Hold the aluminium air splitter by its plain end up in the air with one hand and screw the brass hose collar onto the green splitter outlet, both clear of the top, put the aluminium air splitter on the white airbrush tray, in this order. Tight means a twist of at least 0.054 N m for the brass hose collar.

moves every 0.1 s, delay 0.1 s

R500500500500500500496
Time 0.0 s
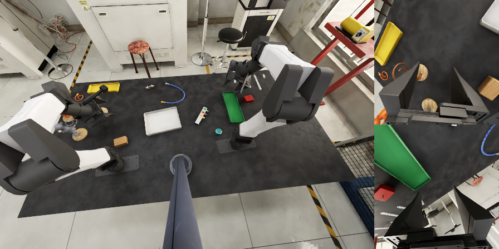C563 R556625372472587540406467506073 L398628342509587548560534427075

R499500500500499500500 L503497501
R498501500501497500496 L507493502500500500497
R496502501502493499500 L515489505500504502500
R492503502502488499496 L524486509500509505497
R489504502503485499500 L533487514500517509500
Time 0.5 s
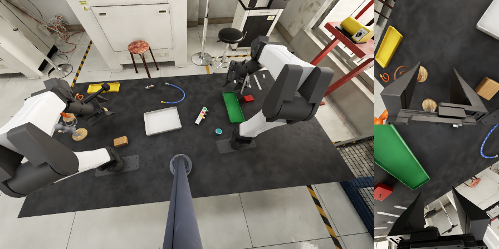C563 R554626372468587538406468495063 L406624345510588547552536423069

R488504503504483498497 L538490517500524512497
R486503503505481498500 L543495518500531515500
R485504503505481498496 L546500516501535517500
R485504503505481499500 L552503514502539519500
R485504503506481499496 L554504513502539519495
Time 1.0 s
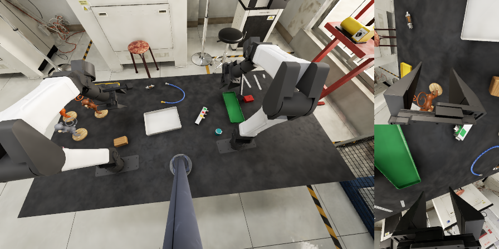C563 R548628373459585534411472463052 L429623353510590543492544411061

R485504503506481499500 L556504510503539518500
R484504503506481499496 L559505507504539518497
R484505502505481499500 L561505501506540518500
R484505502506482499496 L562506497507540518500
R483504502506482500500 L563507492507539517500
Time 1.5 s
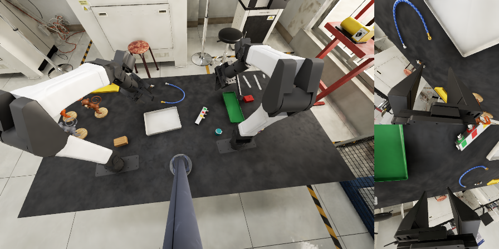C563 R541630374452583528425478438044 L455625355512589544433540437058

R483503502507481500496 L564508490508538517495
R484504502506481500500 L563508485508536515500
R483505502507482500496 L563507478509535515500
R482505501507482500500 L562507472509534514500
R482504501507482501497 L559508469510534513497
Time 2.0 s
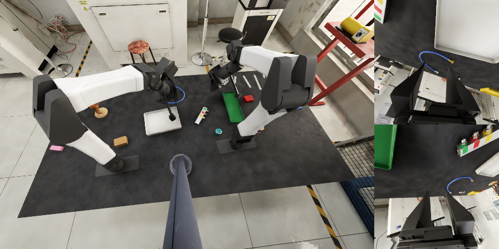C563 R532632375444580521451488414033 L489629344518585549402521500050

R482505500507482501500 L555509467510532512500
R482505500507482501500 L551510465510530512500
R482504500507483501500 L544513467509525510500
R484504500506485501500 L534517473507519507500
R487503500505488501500 L523518481505512504500
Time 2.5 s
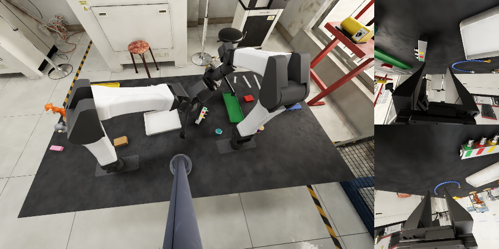C563 R524634375438577513477498403033 L510635329526581552410502543050

R490502499503491501500 L512516490503506502500
R494501499 L504512496
R497501500501497500500 L500508499500501501500
hold
hold
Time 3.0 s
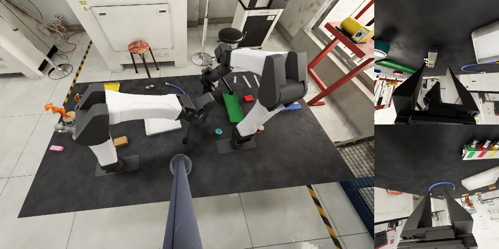C563 R523635375437577511483500401033 L512638328528581552411501546050

L500504499
L503506501499500499500
L505508505498499498500
L510511506497498495500
L512514507497497494500
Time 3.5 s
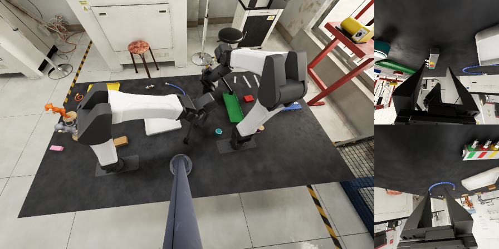C563 R523635375437577511483500401033 L515641329530581551410506544050

L512515507497498494500
L508517505498498496500
L504517503
L501516500
L499513500499500500500
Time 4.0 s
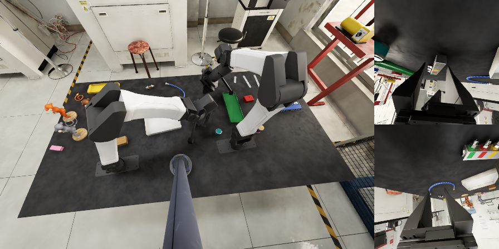C563 R523635375437577511483500401033 L518647331533580550410511542050

L498510501
hold
hold
hold
L500503500500500500460
L500503500500500500460
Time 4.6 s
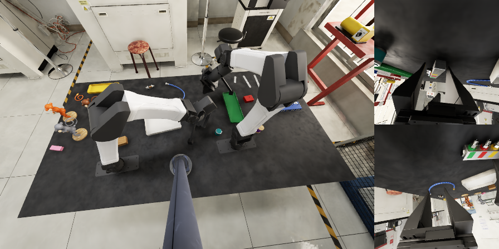C563 R523635375437577511483500401033 L518649331534580550410512542048

L499503501499500501460
L499503500499500501474
hold
hold
L499500499
L499495499
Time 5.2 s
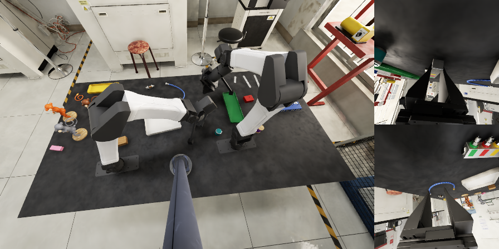C563 R523635375437577511483500401033 L518649331534580549410512542022

L496486501
L495473501501500500500
L490462504503500498500
L482455508505500496500
R495500501 L468454510507500495500
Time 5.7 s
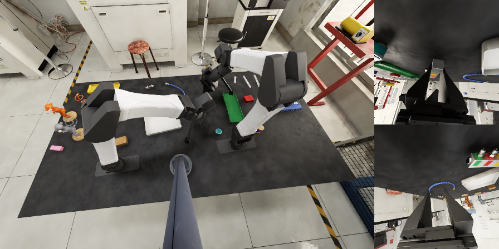C563 R522635375437577511483500401033 L510638331532581550410509543022

R490500501 L454459510508501495500
R481500503500500499500 L446467510509501496500
R472501504500500498500 L443472510509501497500
R461502504500499498500 L442472510509501497500
R453503502500499498500 L442470510509502496500
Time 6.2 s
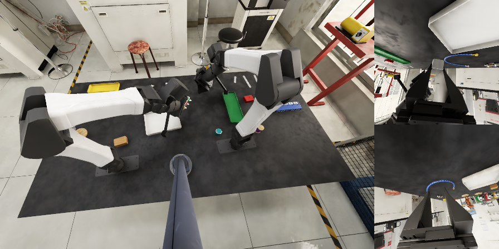C563 R509635376438578510484500401033 L481625335535574558411506546022

R448503499 L442468510510502496500
R447502496 L442468510510501497500
R447502492 L442468511510501497500
R445502489 L442468511509501497500
R446503486500501501500 L444469510510502497500
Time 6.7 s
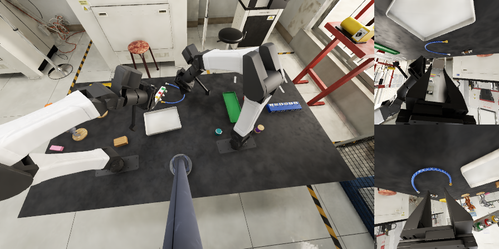C563 R486636373439578510484500401033 L454613339538566565412503548022

R449504484500501502500 L450471508510502497500
R456507484 L458473507509501497500
R466510486500500501500 L471477506508500498500
R477512489500500501500 L483481505
R487512493 L493485505
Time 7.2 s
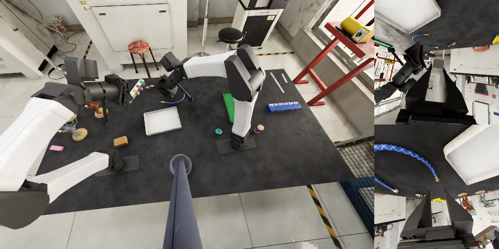C563 R467640366437577510483500401033 L435606340540561568413501550022

R494509497
hold
R500504499500500500500
hold
hold
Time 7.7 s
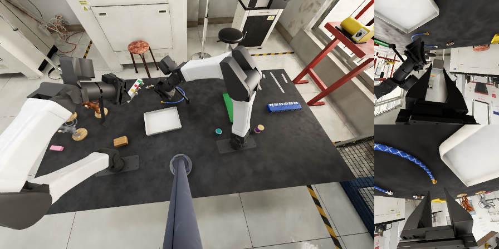C563 R465642365436576511483500401033 L435605340540561568413501549022

R498504501
R495505502500499500500
R491508503500498500500
R488510504500497500500
R487513505500497500500
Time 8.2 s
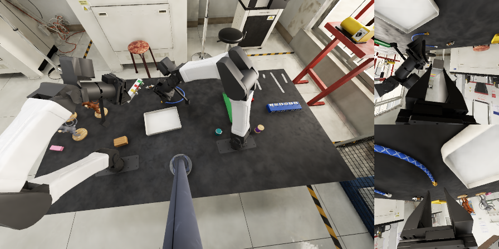C563 R463645367437577509486500401033 L435605340540561568413501549022

R488514505500497500500
R491513503
R495512501
R497509500
R499507500
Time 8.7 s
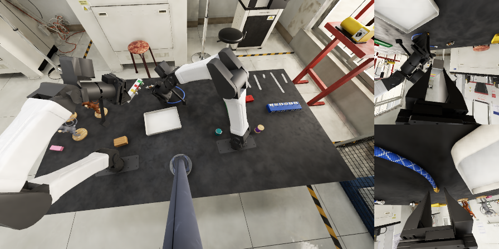C563 R460650368436577508488500401033 L435605340540561568413501549022

R500505499
hold
hold
R500504498500499500467
hold
hold
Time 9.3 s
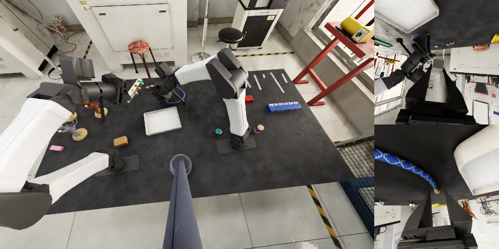C563 R459651368436576508488501401011 L435605340540561568413501549022

hold
R501502498
R501499497
R502493496
R507482495498501500500
R509469492498501501500
R510457488496505504500
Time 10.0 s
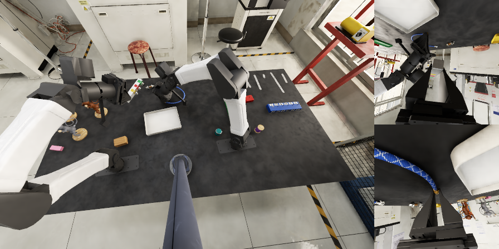C563 R462647367437577507487499401011 L435605340540561568413501549022

R511450483492509506500
R509447477486514508500
R506446473481517508500
R503447470479518509500
R500447472480517509500
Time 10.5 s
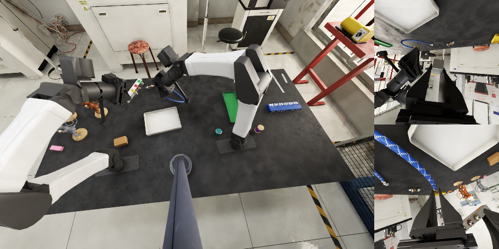C563 R465623357430571506469477408011 L435605340540561568413501549022

R493453478483514508500
R487463488487509506500
R482477498492505504500
R480487505
R482495507
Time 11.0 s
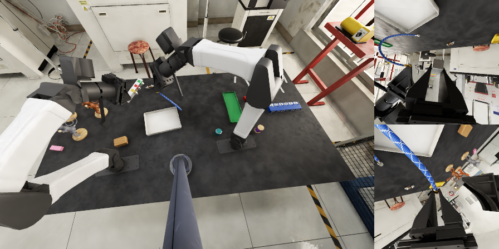C563 R459606351423564504457454423011 L435605340540561569413501549022

R487499506
R493500504
hold
hold
hold
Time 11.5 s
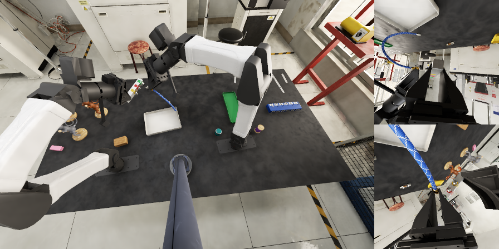C563 R456605353424564504457453423011 L435605340540561569413501549022

hold
hold
hold
hold
hold
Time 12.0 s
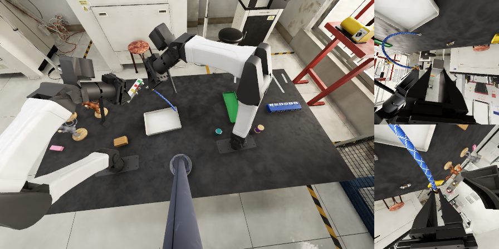C563 R456605353424564504457453423011 L435605340540561569413501549022

R496497500500500501500
R493493500501499503500
R490491502502498504500
R489491502502498504500
R489493502
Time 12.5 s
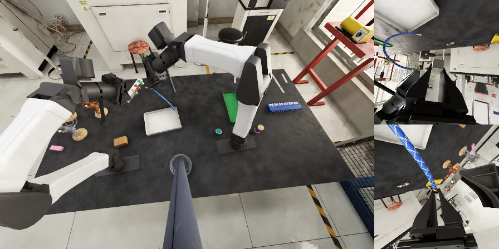C563 R454603353422562504460453421011 L435605340540561569413501549022

R492495502
hold
hold
hold
R498499499
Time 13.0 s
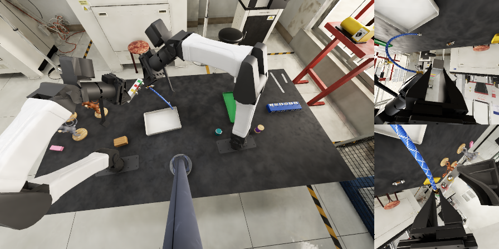C563 R451602354421561504461453421011 L435605340540561569413501549022

hold
R497499500500499501500
R496499501
R494499501500498501500
R493498502
R493498501
R494498501499499502500
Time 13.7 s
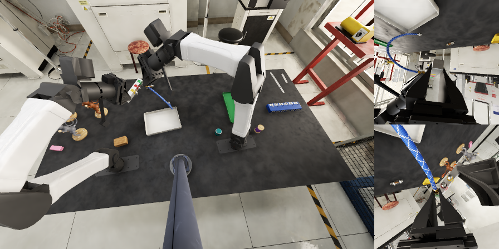C563 R450602355420560503462453420011 L435606340540561568413501549022

R495498502496499504500
R494498500491498506500
R495498499485498509500
R495498499480498512500
R495497499477498514500
